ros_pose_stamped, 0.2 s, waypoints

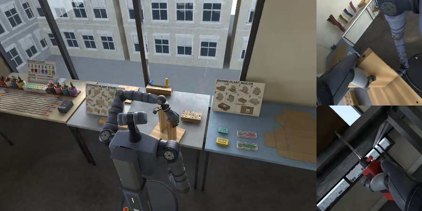R 369 -121 634, 70 71 7, 67 -69 26, 0, tips 23 33 125, 21 47 113, 6 33 95, -8 32 95, -26 44 104. L 339 -162 1036, 1 1 -100, 36 93 1, 10, tips 19 -30 124, 21 -56 125, 7 -54 125, -13 -52 122, -27 -52 109. Base. Camera -691 -459 2225, 69 26 -67, 29 -95 -8
right_pose: {position: {x: 0.3688, y: -0.1211, z: 0.6337}, orientation: {x: -0.590, y: -0.344, z: -0.705, w: 0.191}}
right_gripper: {position: 0.0000}
right_thumb: {thumb_x: 0.0235, thumb_y: 0.0332, thumb_z: 0.1247}
right_index: {index_x: 0.0205, index_y: 0.0466, index_z: 0.1125}
right_middle: {middle_x: 0.0055, middle_y: 0.0331, middle_z: 0.0947}
right_ring: {ring_x: -0.0079, ring_y: 0.0323, ring_z: 0.0947}
right_little: {little_x: -0.0263, little_y: 0.0435, little_z: 0.1040}
left_pose: {position: {x: 0.3391, y: -0.1620, z: 1.0359}, orientation: {x: 0.185, y: 0.983, z: 0.006, w: 0.006}}
left_gripper: {position: 0.0105}
left_thumb: {thumb_x: 0.0193, thumb_y: -0.0298, thumb_z: 0.1241}
left_index: {index_x: 0.0208, index_y: -0.0562, index_z: 0.1246}
left_middle: {middle_x: 0.0072, middle_y: -0.0543, middle_z: 0.1247}
left_ring: {ring_x: -0.0127, ring_y: -0.0517, ring_z: 0.1220}
left_little: {little_x: -0.0267, little_y: -0.0515, little_z: 0.1088}
base: {forward: 0.0000, left: 0.0000, turn_left: 0.000}

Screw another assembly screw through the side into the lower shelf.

right_pose: {position: {x: 0.3688, y: -0.1214, z: 0.6362}, orientation: {x: -0.588, y: -0.351, z: -0.704, w: 0.190}}
right_thumb: {thumb_x: 0.0202, thumb_y: 0.0537, thumb_z: 0.1193}
right_index: {index_x: 0.0194, index_y: 0.0329, index_z: 0.1042}
right_middle: {middle_x: 0.0061, middle_y: 0.0260, middle_z: 0.0777}
right_ring: {ring_x: -0.0059, ring_y: 0.0250, ring_z: 0.0847}
right_little: {little_x: -0.0168, little_y: 0.0357, little_z: 0.0983}
left_pose: {position: {x: 0.3406, y: -0.1605, z: 1.0138}, orientation: {x: 0.186, y: 0.982, z: 0.005, w: 0.001}}
left_gripper: {position: 0.0000}
left_thumb: {thumb_x: 0.0239, thumb_y: -0.0831, thumb_z: 0.0891}
left_index: {index_x: 0.0194, index_y: -0.0288, index_z: 0.1091}
left_middle: {middle_x: 0.0048, middle_y: -0.0401, middle_z: 0.1170}
left_ring: {ring_x: -0.0118, ring_y: -0.0468, ring_z: 0.1199}
left_little: {little_x: -0.0266, little_y: -0.0515, little_z: 0.1089}
